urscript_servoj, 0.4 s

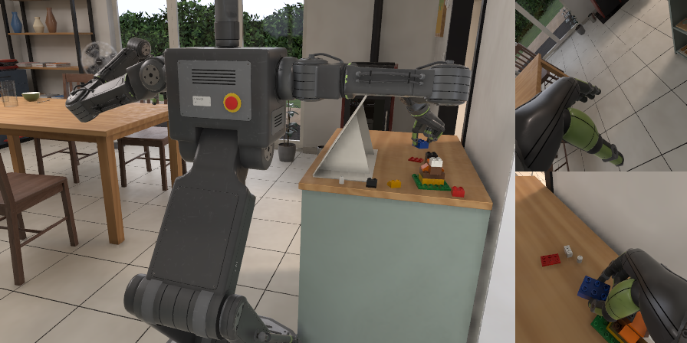R joints 90 92 -101 111 47 -59 100, 451 -510 922, 29 17 -94, 50 -86 0, 15, tips 15 26 124, 15 66 125, 6 45 63, -10 43 56, -22 42 50. L joints -3 69 34 118 72 -90 16, 387 444 1028, 0 0 -100, -100 0 0, 96, tips 15 12 123, 21 -106 124, 4 -106 125, -13 -107 122, -28 -104 102. Torso joints 400. Base. Camera -1017 -465 1265, 89 33 -31, 35 -94 0
servoj([1.5792, 1.6006, -1.7709, 1.9319, 0.8250, -1.0370, 1.7477]) # right
rq_move(216) # right
set_thumb([0.015, 0.026, 0.124]) # right
set_index([0.015, 0.066, 0.125]) # right
set_middle([0.006, 0.045, 0.063]) # right
set_ring([-0.010, 0.043, 0.056]) # right
set_little([-0.022, 0.042, 0.050]) # right
servoj([-0.0609, 1.2054, 0.5909, 2.0652, 1.2597, -1.5741, 0.2719]) # left
rq_move(0) # left
set_thumb([0.015, 0.012, 0.123]) # left
set_index([0.021, -0.106, 0.124]) # left
set_middle([0.004, -0.106, 0.125]) # left
set_ring([-0.013, -0.107, 0.122]) # left
set_little([-0.028, -0.104, 0.102]) # left
set_torso([0.400])
set_base([0.000, 0.000, 0.0000])

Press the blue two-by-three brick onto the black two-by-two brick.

servoj([1.5809, 1.6783, -1.7284, 2.0399, 0.7812, -1.2911, 1.9815]) # right
rq_move(255) # right
set_thumb([0.017, 0.049, 0.117]) # right
set_index([0.019, 0.044, 0.118]) # right
set_middle([0.006, 0.045, 0.062]) # right
set_base([0.000, 0.000, 0.0002])
